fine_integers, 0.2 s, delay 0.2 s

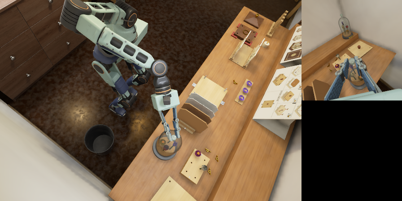R 525 -435 231, 62 -54 -57, -66 -75 0, 23. Base. Camera 464 -696 991, -11 42 -90, 88 46 11
52465,-43457,23142,23622,-8863,12372,2271,0,0,0

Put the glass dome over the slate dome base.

52415,-43471,22269,23604,-8857,12392,1249,-4,2,0
